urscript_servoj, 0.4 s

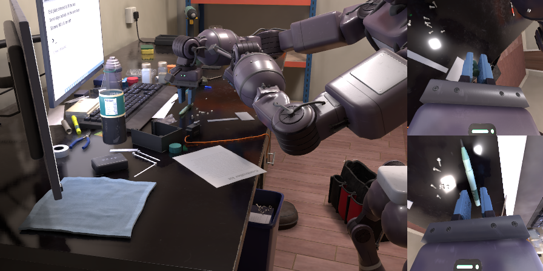R joints 98 49 -46 73 -112 96 -33, 852 -194 787, 0 0 -100, 95 -30 0, 22. L joints 94 35 -48 103 -113 60 -144, 690 -136 864, 13 -75 -65, -69 -54 49, 12. Torso joints 68. Camera 742 1308 1247, 3 -93 -37, -100 -3 0
servoj([1.7045, 0.8606, -0.8057, 1.2746, -1.9598, 1.6840, -0.5835]) # right
rq_move(195) # right
servoj([1.6447, 0.6039, -0.8371, 1.8055, -1.9763, 1.0523, -2.5078]) # left
rq_move(221) # left
set_torso([0.068])

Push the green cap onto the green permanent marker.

servoj([1.6991, 0.8508, -0.8141, 1.2631, -1.9661, 1.6684, -0.6028]) # right
rq_move(255) # left
